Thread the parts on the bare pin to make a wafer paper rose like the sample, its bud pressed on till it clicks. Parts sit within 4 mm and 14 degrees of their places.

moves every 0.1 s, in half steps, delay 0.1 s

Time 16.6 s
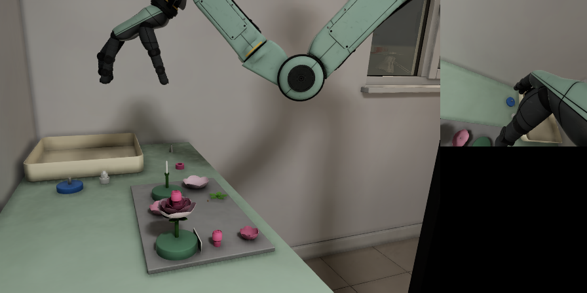C515 R449513444500600500400500499115t519487648i527625649m505626650r484626645e545510438

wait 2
R500502500e504496499
Re510490499
Re514484498
Re516482497
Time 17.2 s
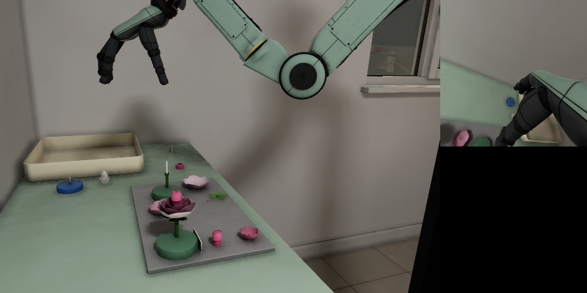C515 R449513444500600500400500499115t519487648i527625649m505626650r484626645e546509438

Re518480497
Re518476497
Re520474496
Re518474497
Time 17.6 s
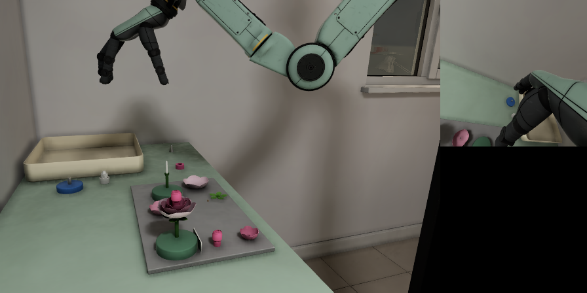C515 R449513444500600500400500499115t519487648i527625649m505626650r484626645e549504437

Re518476497
Re516478497
R500498500e512480499
Re508486498
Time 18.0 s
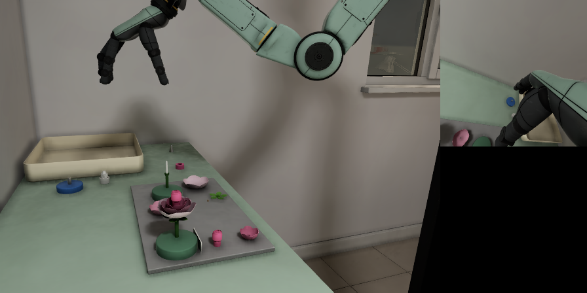C515 R449513444500600500400500499115t519487648i527625649m505626650r484626645e553499437

hold
hold
hold
hold
hold
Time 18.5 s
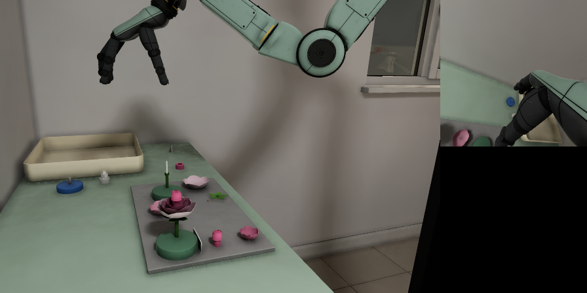C515 R449513444500600500400500499115t519487648i527625649m505626650r484626645e554497437

Ri501500500r500496501
Ri502500500m501500500r500473498
Ri503500500m502500500r501433476
Rm503500500r502431446
Rr503459441
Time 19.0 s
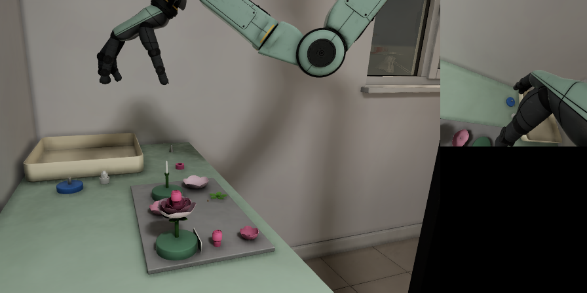C515 R449513444500600500400500499115t519487648i529625649m506626650r483589641e554497437

Rr502490461
Rr501501487
Rr500500496
R504504501500502500500t500502501i500495501m500498500
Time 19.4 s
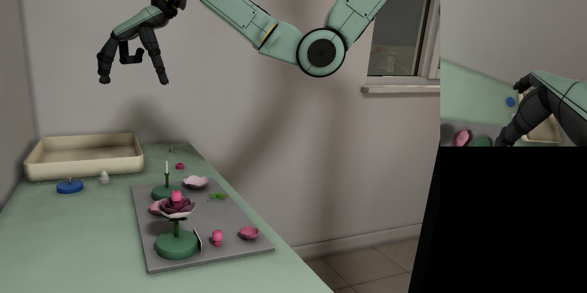C515 R449513444500600500400500499115t519487647i530625649m508626650r487549581e554497437

R516520504500508500500t500506501i500492501m500494500
R528536509500518500500t500509501i500490500m500491500
R537548512500526500500t500511501i500490500m500490500
R541554513500532500500t500509501i500490500m500490500
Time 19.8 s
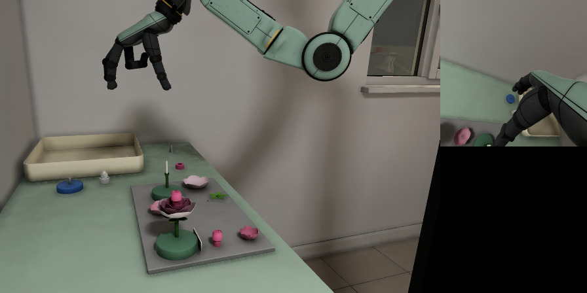C515 R453519445500600500400500509104t519493648i530614650m508618650r486548580e561501435

R541554511500536500500t500506500i500490500m500489500
R536550510500536500500t500503498i500490500m500489500
R532546511502536499500t500502498i500490500m500489500
R532544511502536499500t500506500i500489500m500489500
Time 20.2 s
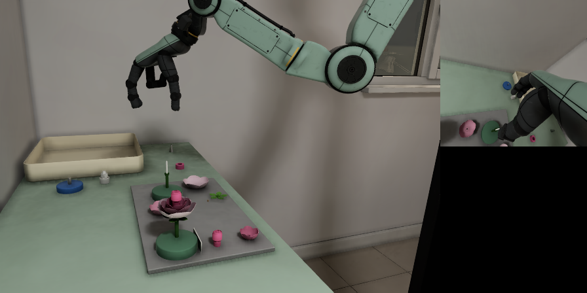C515 R461529447500600499405500532083t520502649i530603650m508606650r486548580e570505433

R532542509500536500500t500509500i500489500m500489500
R531540508500536500500t500510500i500495500m500489500
R529540508502534499500t500511500i500495500m500495500
R528540509502534499500t500511500i500496500m500495500
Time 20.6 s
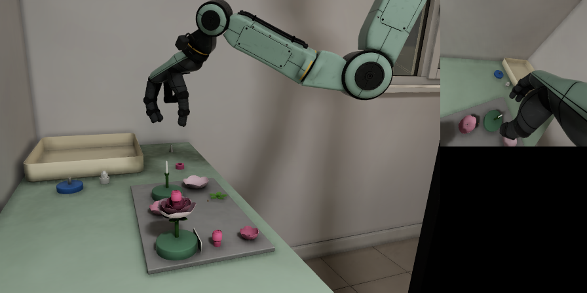C515 R468538450499600499418500557061t520511649i530590650m508592650r486548580e577508430

R528538509500536500500t500511500
R529538508499536498500t500504499i500496499m500495499r500500499
R528538511501536498500t500499500i501500500m500499500
R528538509502536499500t500501500
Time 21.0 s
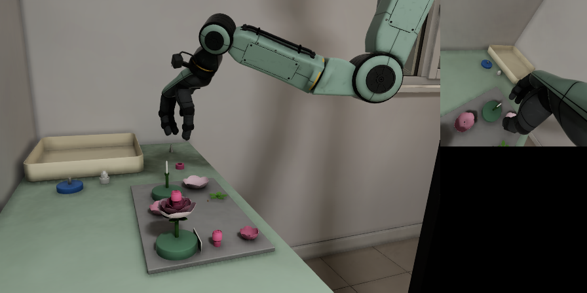C515 R475547452499600499436500577044t520523649i530586650m508586650r486548580e581509429

R529538508500536500500t500505500i500499500m500499500
R530540510500536500500t501517497i499493498m500493498r500500497
R530540510500534500500t500502500i500501500m500501500r500500501
R529542508499534498500r500500501
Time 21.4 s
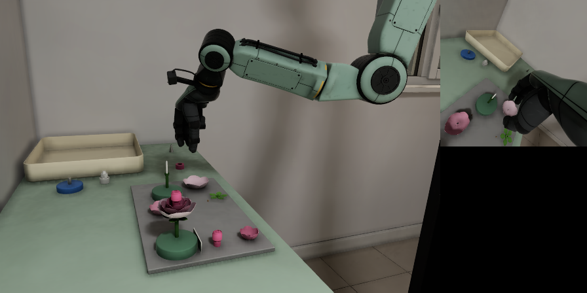C515 R481556454499600500461500592036t520529648i531583649m508583649r486548579e583510428

R532544509499536498500
R532544511502536499500
R536548510502536499500
R539552512500536500500
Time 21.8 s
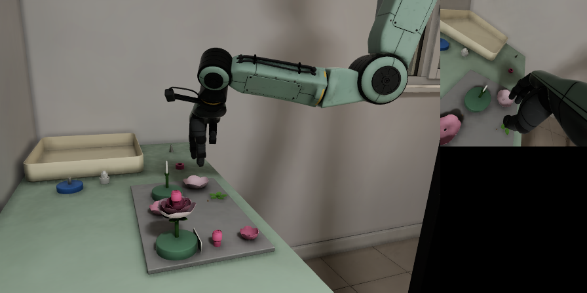C515 R488565456499600500487500599041t520526649i531587650m508587650r486548580e583510428

R542556515500534500500
R544556514499528498500
R534546511499518498500
R523530506500508500500
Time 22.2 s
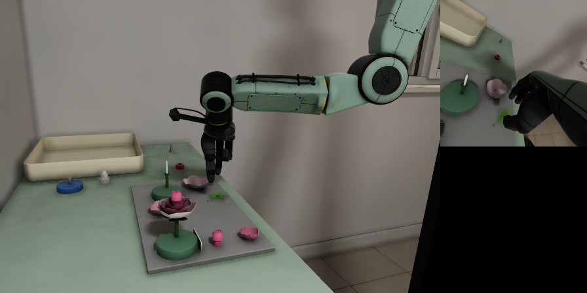C515 R497578459499600500512500599041t520526649i531587650m508587650r486548580e583510428

R511514503
hold
hold
R500500500
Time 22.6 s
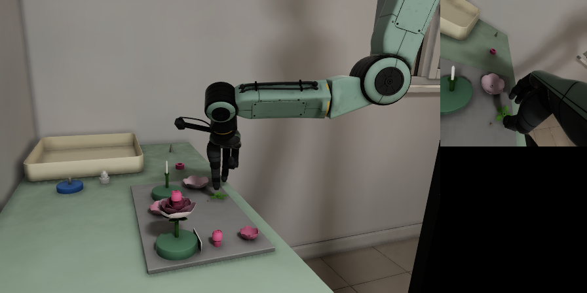C515 R500582460499600500516500599041t520526649i531587650m508587650r486548580e585510428

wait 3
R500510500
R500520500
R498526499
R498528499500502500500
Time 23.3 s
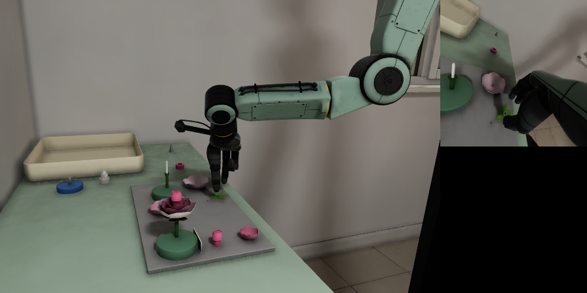C515 R500584460500600500516500599041t520526649i531587650m508587650r486548580e584510428

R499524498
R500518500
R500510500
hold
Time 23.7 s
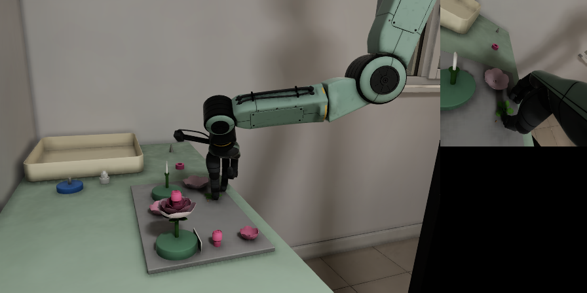C515 R500589460500600500517500599041t520526649i531587650m508587650r486548580e582509428

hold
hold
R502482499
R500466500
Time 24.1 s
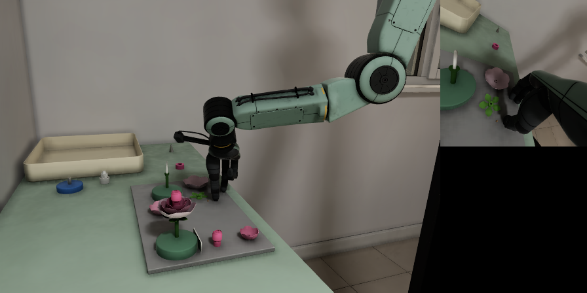C515 R500590460500600500517500599041t520526649i531587650m508587650r486548580e582509428

R500464500
R500468500
R500482500
hold
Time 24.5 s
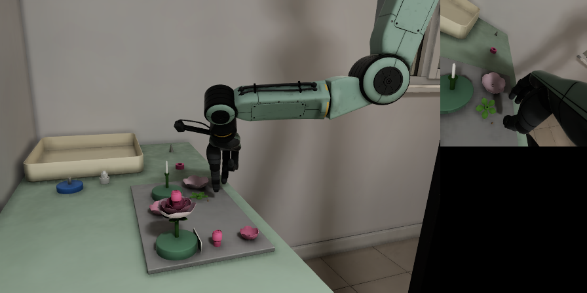C515 R500582460499600500517500599041t520526649i531587650m508587650r486548580e584510428

hold
hold
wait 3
Rt500498500i500502500m500499500
Rt500490502i498511502m499490496
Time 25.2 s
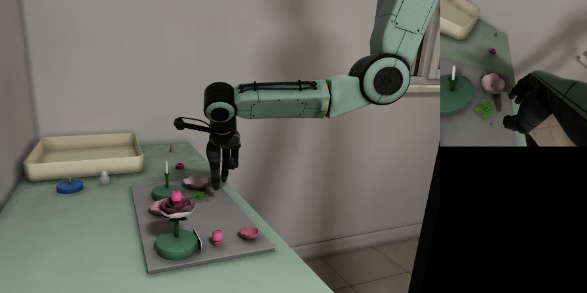C515 R500582460500600500517500599041t520526649i531587650m508587650r486548580e584510428

Rt499477502i495522502m498471473
Rt500469500i494530500m499470455
Rt500472497i491524497m503482455
Ri493514496m502494473
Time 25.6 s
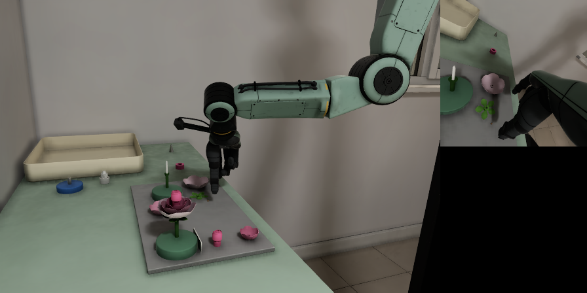C515 R500582460500600500517500599069t519498650i525616652m507555612r486548580e584510428

Rm500498489
Rm500499493
Rm500500495
R498498501500492500500t500503501i500496501
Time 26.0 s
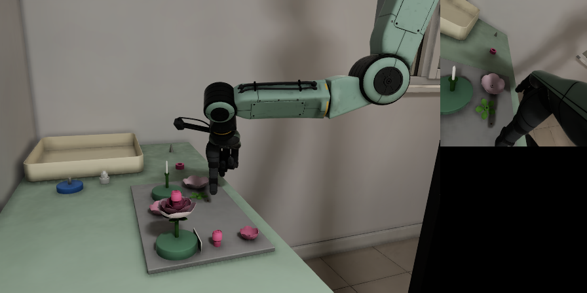C515 R500582460500600500517500599081t519487648i520622649m508552591r486548580e584510428

R494494500500476500500t500506501i500493500
R491492498500468500500t500509501i500491500
R493494498500466500500t500510500i500492499
R493496498500464500500t500510500i500492500
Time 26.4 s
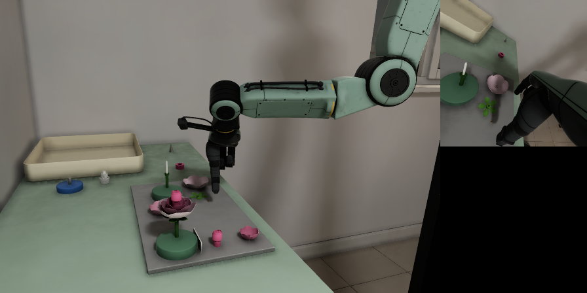C515 R498581460500600500499500600068t519495649i520612650m508552590r486548580e588511428

R493496498500464500500t500510500i500491500
R493494498501466502500t500511500i500490500
R495496497501466502500t500511500i500490500
R495496497500464500500t500511500i500490500
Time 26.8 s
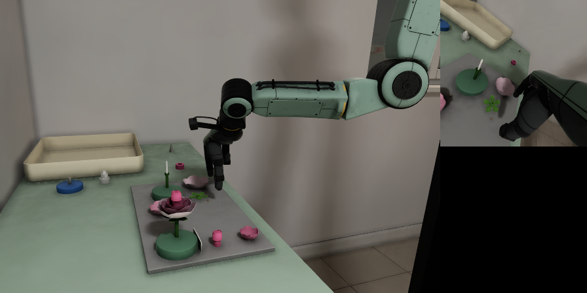C515 R497580459500600500472500596048t519509649i520600650m508552590r486548580e594512428

R493496498500464500500t500510500i500489500
R493498498499466502500t500510500i500495500
R496498499499466502500t500502500i500499500
R496496499500466500500t501507499i501489498m500500498r500500499
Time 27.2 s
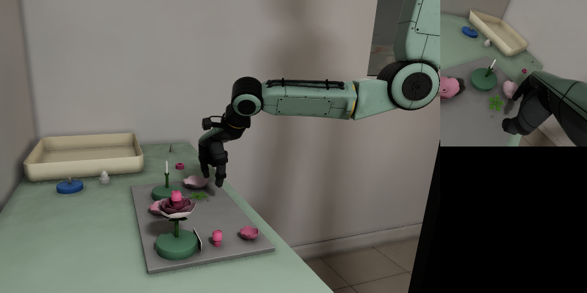C515 R496579459500600500447500585031t519521649i520590650m508552590r486548580e600512428

R495496497500464500500t500499500i500498500m499500500r500500501
R493498498501464502500t500502500m500500501r500500501
R494498500501466502500t500509499i500494499m500500499r500500499
R496498499498466501500t500502500i499501500m500501500r500500499
